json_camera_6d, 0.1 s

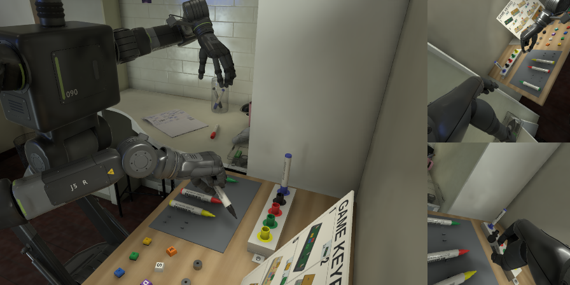R 7 106 716, 39 73 57, 84 -54 11, 4, tips 14 33 125, 16 60 126, 6 44 65, -10 41 58, -21 41 52. L -7 -199 946, -1 90 44, -60 -36 71, 96, tips 15 12 123, 21 -106 124, 4 -106 125, -13 -107 122, -28 -104 102. Base. Camera 513, 1 -89 -45
{"right": {"position": [0.007, 0.106, 0.716], "rotation": [-0.386, -0.429, 0.817, 0.835, -0.538, 0.113], "gripper": 0.004, "thumb": [0.014, 0.033, 0.125], "index": [0.016, 0.060, 0.126], "middle": [0.006, 0.044, 0.065], "ring": [-0.010, 0.041, 0.058], "little": [-0.021, 0.041, 0.052]}, "left": {"position": [-0.007, -0.199, 0.946], "rotation": [-0.797, 0.263, -0.545, -0.605, -0.356, 0.712], "gripper": 0.096, "thumb": [0.015, 0.012, 0.123], "index": [0.021, -0.106, 0.124], "middle": [0.004, -0.106, 0.125], "ring": [-0.013, -0.107, 0.122], "little": [-0.028, -0.104, 0.102]}, "base": [0.000, 0.000, 0.000]}

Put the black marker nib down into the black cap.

{"right": {"position": [0.056, 0.079, 0.710], "rotation": [-0.219, -0.659, 0.720, 0.899, -0.423, -0.114], "gripper": 0.000, "thumb": [0.015, 0.045, 0.121], "index": [0.018, 0.049, 0.122], "middle": [0.006, 0.045, 0.063], "ring": [-0.010, 0.042, 0.057], "little": [-0.021, 0.041, 0.052]}, "left": {"position": [-0.007, -0.199, 0.946], "rotation": [-0.797, 0.262, -0.545, -0.604, -0.356, 0.712], "gripper": 0.096, "thumb": [0.015, 0.012, 0.123], "index": [0.021, -0.106, 0.124], "middle": [0.004, -0.106, 0.125], "ring": [-0.013, -0.107, 0.122], "little": [-0.028, -0.104, 0.102]}, "base": [0.000, 0.000, 0.000]}
